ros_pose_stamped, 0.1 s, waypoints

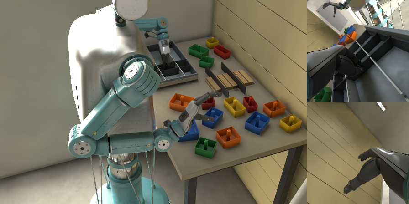R 307 -269 292, 99 0 -10, 10 0 99, 96, tips 15 -12 123, 21 106 124, 4 106 125. L 365 424 43, 0 -10 -100, 6 99 -10, 0, tips 15 -39 124, 21 -53 125, 4 -52 126. Base. Camera -184 -1142 1107, 23 75 -62, 95 -31 -3
right_pose: {position: {x: 0.3069, y: -0.2691, z: 0.2920}, orientation: {x: 0.524, y: 0.526, z: 0.474, w: 0.473}}
right_gripper: {position: 0.0960}
right_thumb: {thumb_x: 0.0150, thumb_y: -0.0120, thumb_z: 0.1231}
right_index: {index_x: 0.0212, index_y: 0.1057, index_z: 0.1242}
right_middle: {middle_x: 0.0040, middle_y: 0.1064, middle_z: 0.1253}
left_pose: {position: {x: 0.3648, y: 0.4243, z: 0.0427}, orientation: {x: 0.031, y: 0.998, z: -0.048, w: 0.003}}
left_gripper: {position: 0.0000}
left_thumb: {thumb_x: 0.0154, thumb_y: -0.0389, thumb_z: 0.1239}
left_index: {index_x: 0.0212, index_y: -0.0530, index_z: 0.1253}
left_middle: {middle_x: 0.0039, middle_y: -0.0523, middle_z: 0.1255}
base: {forward: 0.0000, left: 0.0000, turn_left: 0.000}

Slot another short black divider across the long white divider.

right_pose: {position: {x: 0.3072, y: -0.2689, z: 0.2921}, orientation: {x: 0.524, y: 0.526, z: 0.474, w: 0.473}}
right_index: {index_x: 0.0212, index_y: 0.1056, index_z: 0.1243}
right_middle: {middle_x: 0.0040, middle_y: 0.1063, middle_z: 0.1253}
left_pose: {position: {x: 0.3655, y: 0.4251, z: 0.0396}, orientation: {x: 0.031, y: 0.998, z: -0.047, w: 0.004}}
left_gripper: {position: 0.0010}
left_thumb: {thumb_x: 0.0148, thumb_y: -0.0458, thumb_z: 0.1217}
left_index: {index_x: 0.0207, index_y: -0.0492, index_z: 0.1235}
left_middle: {middle_x: 0.0044, middle_y: -0.0490, middle_z: 0.1236}
